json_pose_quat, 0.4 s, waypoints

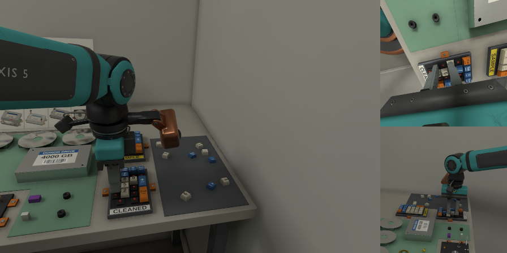R 496 160 36, 1 1 -100, 64 77 1, 25. Camera 255 -191 379, 74 51 -45, 60 -80 7
{"arm": {"position": [0.496, 0.160, 0.036], "rotation": [0.004, 0.339, 0.941, 0.004], "gripper": 0.025}}

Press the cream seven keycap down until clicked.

{"arm": {"position": [0.498, 0.160, 0.039], "rotation": [0.001, 0.335, 0.942, -0.001]}}
